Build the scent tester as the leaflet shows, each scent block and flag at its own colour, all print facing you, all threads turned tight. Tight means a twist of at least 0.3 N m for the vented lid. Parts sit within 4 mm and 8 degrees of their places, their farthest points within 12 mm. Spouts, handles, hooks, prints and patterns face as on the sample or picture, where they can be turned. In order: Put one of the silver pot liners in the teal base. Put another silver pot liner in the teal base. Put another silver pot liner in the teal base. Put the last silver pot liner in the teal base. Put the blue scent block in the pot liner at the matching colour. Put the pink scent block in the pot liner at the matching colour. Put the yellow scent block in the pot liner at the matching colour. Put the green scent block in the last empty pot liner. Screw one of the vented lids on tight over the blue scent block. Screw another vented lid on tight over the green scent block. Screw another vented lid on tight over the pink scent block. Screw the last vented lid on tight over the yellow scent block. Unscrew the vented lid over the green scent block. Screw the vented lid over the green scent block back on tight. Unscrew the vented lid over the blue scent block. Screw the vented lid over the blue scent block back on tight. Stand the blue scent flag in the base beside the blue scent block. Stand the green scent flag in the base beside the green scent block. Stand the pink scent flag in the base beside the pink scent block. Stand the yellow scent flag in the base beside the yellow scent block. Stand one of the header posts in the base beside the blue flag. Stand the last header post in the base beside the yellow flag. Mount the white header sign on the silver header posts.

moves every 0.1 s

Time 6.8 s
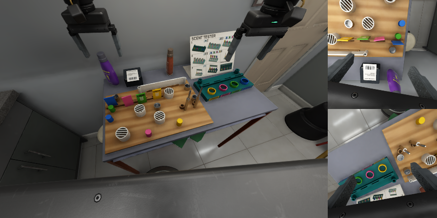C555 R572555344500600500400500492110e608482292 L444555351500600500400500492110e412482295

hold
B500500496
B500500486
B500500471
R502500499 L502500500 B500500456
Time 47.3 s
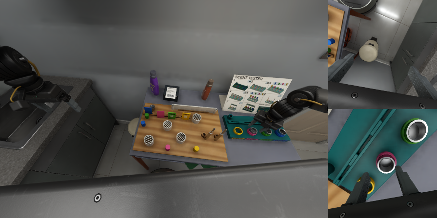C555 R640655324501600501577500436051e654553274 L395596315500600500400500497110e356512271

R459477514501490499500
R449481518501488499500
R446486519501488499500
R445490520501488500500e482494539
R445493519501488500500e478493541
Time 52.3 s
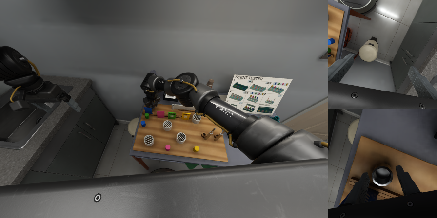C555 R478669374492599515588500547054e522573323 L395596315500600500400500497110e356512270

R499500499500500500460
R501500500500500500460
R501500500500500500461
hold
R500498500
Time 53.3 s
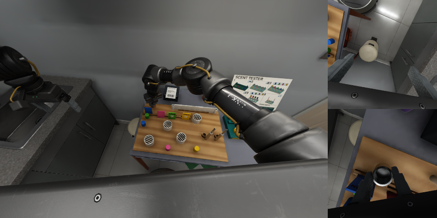C555 R482656372492598516588499547038e531563330 L395596315500600500400500497110e357512270

R544470487
R552474485
R556479483
R557485482
R557489481
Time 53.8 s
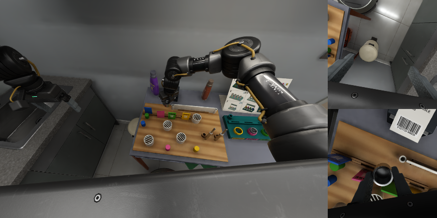C555 R508645365492598516588500547038e562550337 L395596315500600500400500497110e356512270

R558491481
R559493481
R559495481e557490489
R558497480
R558498480
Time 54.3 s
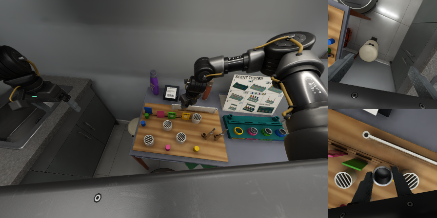C555 R537642355492598516588500547038e592545333 L395596315500600500400500497110e356512270

R558499480
R558501480500500500500
R558502480
R557503480e552499466
R557504479e549499463
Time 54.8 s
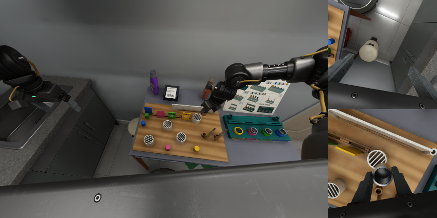C555 R567642345492598516588500547038e620544318 L395595315500600500400500497110e356512270

R557505479
R556506479
R557509479
R556510479
R556512479
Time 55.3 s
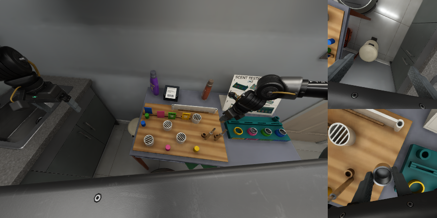C555 R595647334492598516588500547038e643548295 L395596315500600500400500497110e356512270

R555514479
R554516480
R551517480
R540516485
R527513490
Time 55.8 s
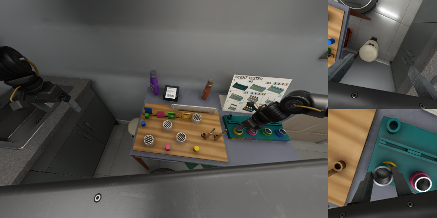C555 R620655325492598515588500547038e654553273 L395596315500600500400500497110e356512271

R513508495
R504503498
hold
hold
hold
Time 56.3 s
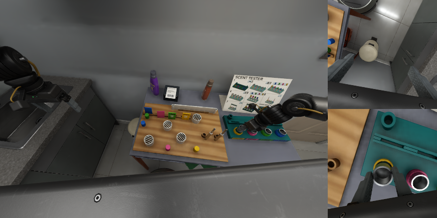C555 R622657324492598516588500547038e655553271 L395596315500600500400500497110e357512270

R500504500
R500508501
R500511501
R500512500
R500514500e498509503
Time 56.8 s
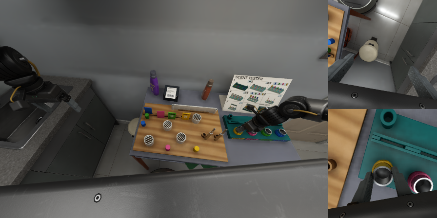C555 R622661324492598515588500547038e654554273 L395596315500600500400500497110e357512270

R500514500
R500510500
hold
hold
R500501500500500501513
hold
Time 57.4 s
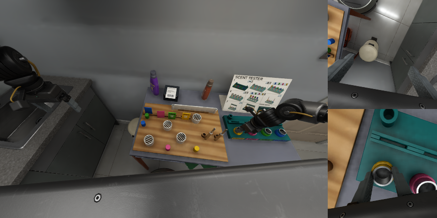C555 R622665324492598516588500547038e654557274 L395596315500600500400500497110e357512271

hold
hold
R500497500
R499488500
R497478500
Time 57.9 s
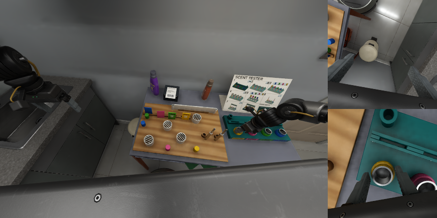C555 R622663324491598516588500547051e654556273 L395596315500600500400500497110e356512270

R490472501
R480471503500500500493
R465474506
R453479506
R446484507e483495540
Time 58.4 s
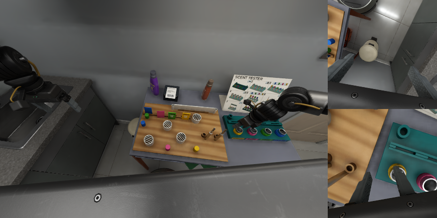C555 R609650326491598516588500547044e653553277 L395596315500600500400500497110e356512271

R443489507e478494547
R443493507
R444496505
R443498505
R442499505
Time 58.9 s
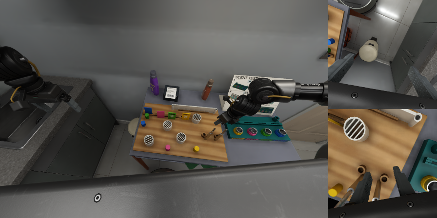C555 R580646329492598516588500547044e639552301 L395596315500600500400500497110e356512271

R442501505e451500550
R443502505
R443502505
R443502504
R444503504
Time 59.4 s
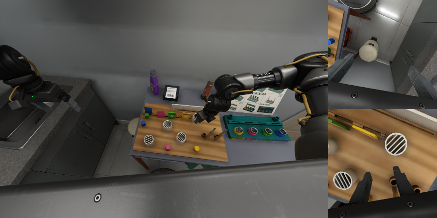C555 R551647332492598516588500547044e613553324 L395596315500600500400500497110e357512270

R443504504500500500500
R443505505
R443506504e439505518
R444506504e442503514
R444506504500500500500
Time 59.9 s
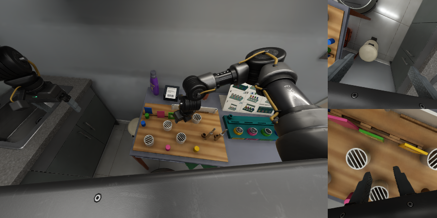C555 R522650334492598516588500547044e582556335 L395596315500600500400500497110e357512270

R444507505
R443507505
R444508505
R444508504
R445509504
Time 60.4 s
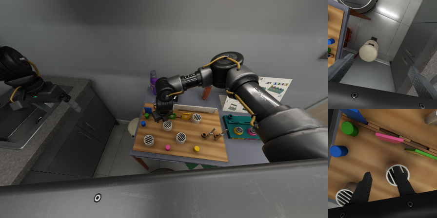C555 R493654337492599515588500547044e553561335 L395596315500600500400500497110e357512270

R445510504
R446511505
R449512505
R461512504
R473510502
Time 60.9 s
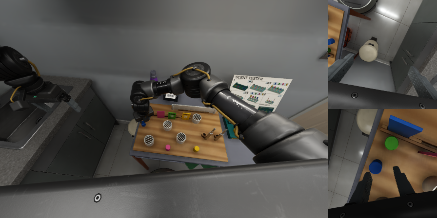C555 R467660339492599515588500547044e528567328 L395596315500600500400500497110e357512270

R488506502
R497502501
hold
hold
hold
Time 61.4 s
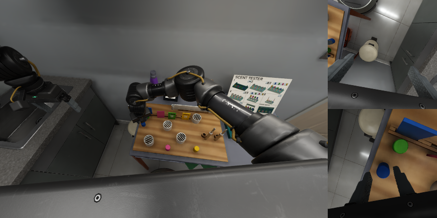C555 R464662339492598515588500547044e524568326 L395596315500600500400500497110e356512270

R500506500
R501513501
R501515500
R501512500
hold
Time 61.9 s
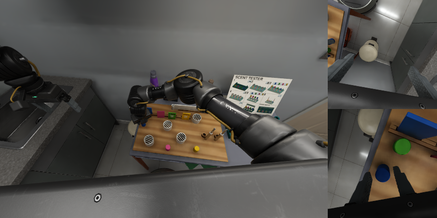C555 R464667339492598515588500547044e524571325 L395596315500600500400500497110e357512270

R500502500
hold
R500500500500500500460
R501500500500500500460
R501500500500500500461
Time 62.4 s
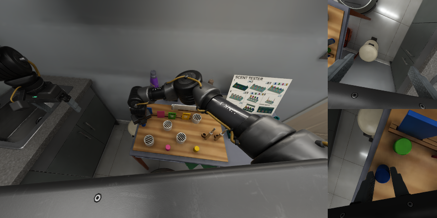C555 R464667339492598516588500547029e524572325 L395596315500600500400500497110e357512270

hold
R500494500
R500482500
R503472499e506477508
R510468499e510476510
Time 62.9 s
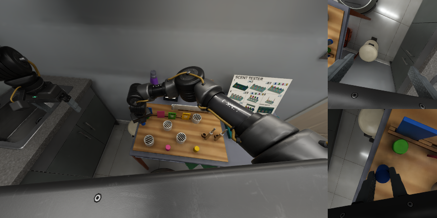C555 R465661339492598516588500547028e525567326 L395596315500600500400500497110e357512270

R522471498e522479513
R537475497e538481517
R550481495
R557486495
R559491495
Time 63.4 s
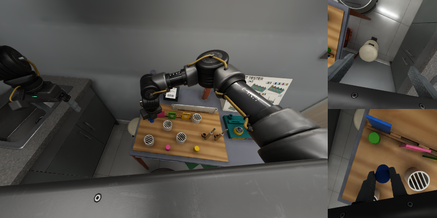C555 R483649337491598516588500547028e544558334 L395596315500600500400500497110e357512270

R560495494
R560497493
R560498494
R560499495
R560500494
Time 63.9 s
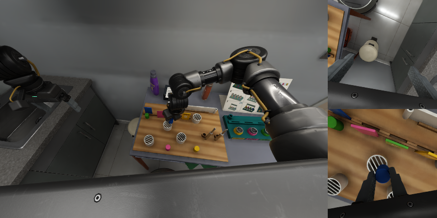C555 R514647335492598516588500547028e574556336 L395596315500600500400500497110e357512270

R560500494e557495489
R560500494
R559499495
R559500494
R559499495
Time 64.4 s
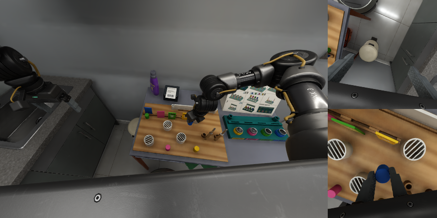C555 R544647332492598516588500547028e605555327 L395596315500600500400500497110e356512270

R561498495
R560497495e558495459
R560497494e556492455
R559496494
R560495495
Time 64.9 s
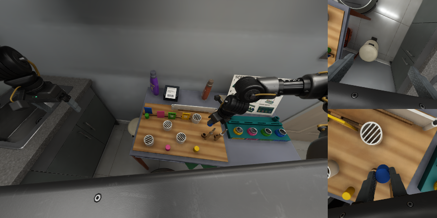C555 R575646329492598515588500547028e635553306 L395596315500600500400500497110e356512270

R560496495
R560497496
R559497496
R559497496
R559498496
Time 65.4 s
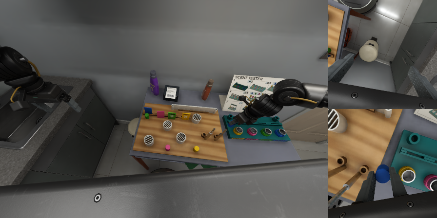C555 R605644327491598515588500547028e652552278 L395596315500600500400500497110e356512270

R559499496
R561500496
R560501496
R560502495
R559503496
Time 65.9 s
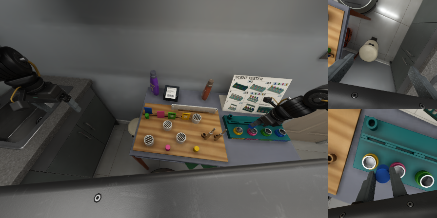C555 R636645325491598515588501547028e658552260 L395596315500600500400500497110e356512271

R559503496
R559504496
R559505496
R559506496
R559507496
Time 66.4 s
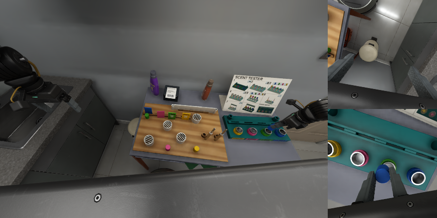C555 R666647322491598515588501547028e658552258 L395596315500600500400500497110e356512271

R558508496
R551509497
R538509498e493503523
R523506499e495502517
R510502500
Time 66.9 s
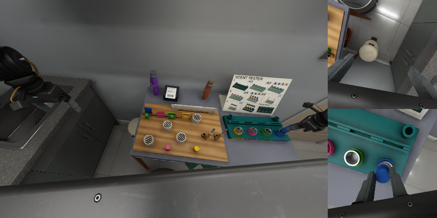C555 R688651321491598516588500547028e655554268 L395596315500600500400500497110e356512270

R502501499500500499500
hold
hold
R499504500
R499508500500500501500
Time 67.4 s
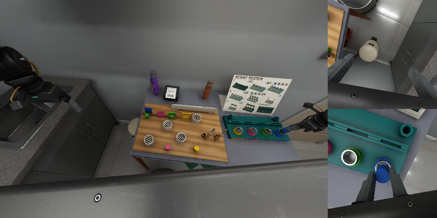C555 R689652321492598516588500547028e655555269 L395596315500600500400500497110e356512271

R499511500
R499511500
R499513500
R500514500
R500514500
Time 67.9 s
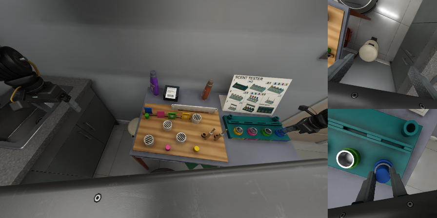C555 R689658321491598515588500547028e654558271 L395596315500600500400500497110e356512271

R500513500
R500508500
hold
hold
hold
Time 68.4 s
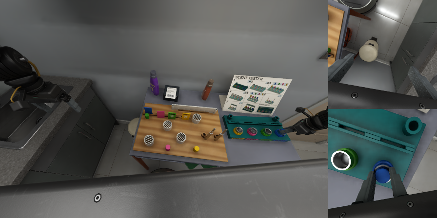C555 R689661321492598516588500547028e654560272 L395596315500600500400500497110e357512271

hold
R500501500500500500513
hold
hold
hold
R500493500
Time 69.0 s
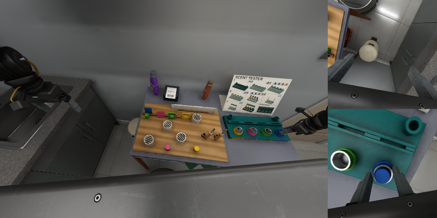C555 R689662321492598516588500547041e654560272 L395596315500600500400500497110e356512270

R499482500
R492473500
R481471501
R468474502499500500503
R454478504498500500500
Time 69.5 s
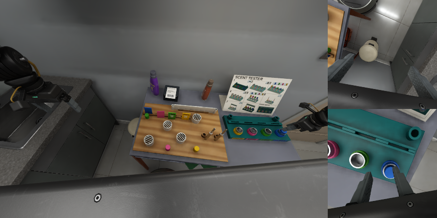C555 R682650322492598516588500547041e657554264 L395596315500600500400500497110e356512271

R446483505498500499500
R442488506
R441492506498500500500
R440495506498500500500
R440497506498500500500
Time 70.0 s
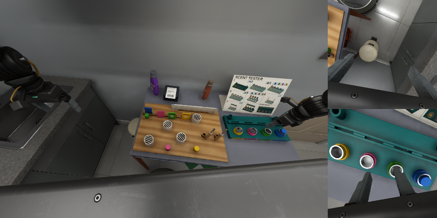C555 R653644324494599513588500547044e658552259 L395596315500600500400500497110e356512271

R440499506498500500500
R440499506498500500500
R440500505e492497530 Le501500500
R441502504498500500500
R441502505
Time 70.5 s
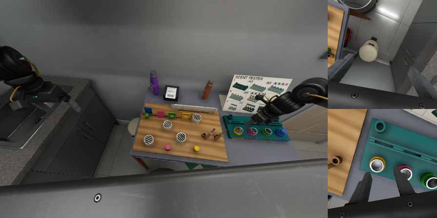C555 R623644327495599510588500547044e654551272 L395596315500600500400500497110e357512270

R441503503498500499500
R442504502
R441504501498499500500
R441505499498500500500e470501549
R441505498498500500500
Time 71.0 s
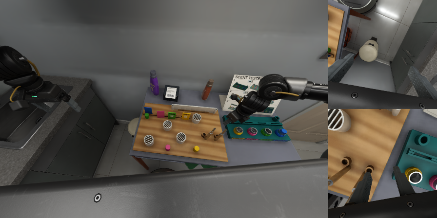C555 R593646328496600507588500547044e643552295 L395596315500600500400500497110e357512270

R441505496498500499500
R441505493
R442506491499500499500
R442506488499500500500e446506542
R443507485498500500500
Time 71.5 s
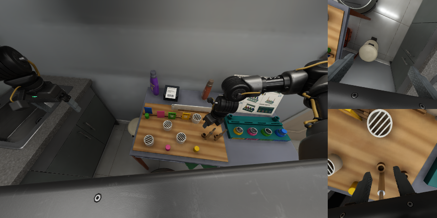C555 R563649324498600505588500547044e620555319 L395596315500600500400500497110e357512270

R444507483
R444508479498500499500e434506532
R445507477e428501528
R448507476499500499500e430503521
R448508473e432511514
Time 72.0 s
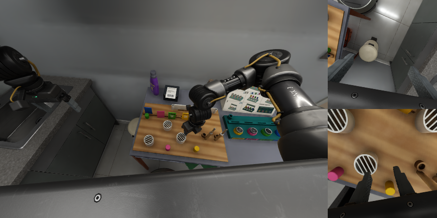C555 R535653314499600502588500547044e586558334 L395596315500600500400500497110e357512270

R450510471499500500500e433516507
R451512470498500500500e431511502
R452514471e430505498
R459515475
R470515482
